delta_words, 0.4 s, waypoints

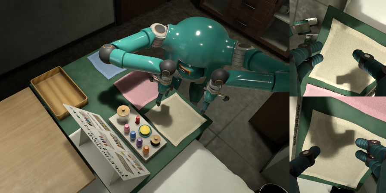R 136 934 659, 0 100 0, 44 1 90, 59, tips 0 -38 146, 12 37 147, -12 38 147. L 355 927 611, 0 100 0, -45 0 -89, 49, tips 0 34 146, 12 -32 147, -12 -32 147. Base. Camera 1057, 4 81 58, 100 -5 0

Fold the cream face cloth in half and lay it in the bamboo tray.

R right 10 down 1 away 17 ccw 7 open 1t500501500i500500500m500500500 L left 20 down 9 away 2 ccw 9 open 1t500500500i500500500m500500500 B500500500
